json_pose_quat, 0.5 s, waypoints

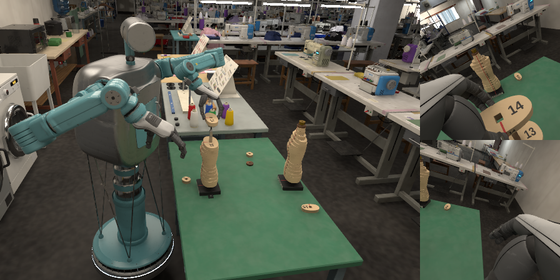R 418 -401 423, 0 31 -95, 100 0 0, 96, tips 15 -11 123, 21 103 125, 4 104 125. L 432 20 367, 14 -27 -95, -88 -48 0, 45, tips 16 -19 124, 21 -79 125, 4 -79 125. Base. Camera 766 -1124 866, -25 85 -46, 95 30 4
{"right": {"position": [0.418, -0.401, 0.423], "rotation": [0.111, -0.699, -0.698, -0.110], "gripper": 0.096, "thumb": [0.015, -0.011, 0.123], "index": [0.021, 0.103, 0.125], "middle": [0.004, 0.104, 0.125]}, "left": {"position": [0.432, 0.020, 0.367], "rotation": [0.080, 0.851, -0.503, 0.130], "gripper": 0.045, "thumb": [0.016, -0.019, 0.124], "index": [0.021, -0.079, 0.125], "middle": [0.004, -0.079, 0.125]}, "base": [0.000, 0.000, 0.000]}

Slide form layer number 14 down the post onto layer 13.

{"right": {"thumb": [0.015, -0.012, 0.124], "index": [0.021, 0.105, 0.125], "middle": [0.004, 0.105, 0.125]}, "left": {"position": [0.437, 0.011, 0.340], "rotation": [0.081, 0.850, -0.503, 0.133], "gripper": 0.031, "thumb": [0.018, -0.050, 0.115], "index": [0.020, -0.059, 0.121], "middle": [0.005, -0.066, 0.122]}}
